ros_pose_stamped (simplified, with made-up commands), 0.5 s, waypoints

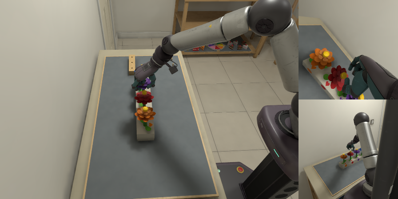R 603 -256 192, 2 -7 -100, 96 26 0, 13, tips 17 27 107, 18 67 108, 7 44 74, -10 41 66, -22 39 59. Base. Camera 630 415 819, -5 -69 -72, -100 6 2
pose: {position: {x: 0.6030, y: -0.2565, z: 0.1923}, orientation: {x: 0.606, y: 0.794, z: -0.021, w: 0.028}}
gripper: {position: 0.0132}
thumb: {thumb_x: 0.0167, thumb_y: 0.0270, thumb_z: 0.1067}
index: {index_x: 0.0177, index_y: 0.0666, index_z: 0.1084}
middle: {middle_x: 0.0067, middle_y: 0.0438, middle_z: 0.0738}
ring: {ring_x: -0.0102, ring_y: 0.0407, ring_z: 0.0657}
little: {little_x: -0.0216, little_y: 0.0392, little_z: 0.0593}
base: {forward: 0.0000, left: 0.0000, turn_left: 0.000}

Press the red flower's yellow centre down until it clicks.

pose: {position: {x: 0.6029, y: -0.2553, z: 0.1958}, orientation: {x: 0.606, y: 0.795, z: 0.000, w: 0.002}}
gripper: {position: 0.0134}
thumb: {thumb_x: 0.0168, thumb_y: 0.0271, thumb_z: 0.1071}
index: {index_x: 0.0177, index_y: 0.0666, index_z: 0.1083}
middle: {middle_x: 0.0067, middle_y: 0.0438, middle_z: 0.0739}
little: {little_x: -0.0214, little_y: 0.0387, little_z: 0.0595}
base: {forward: 0.0000, left: -0.0001, turn_left: 0.000}
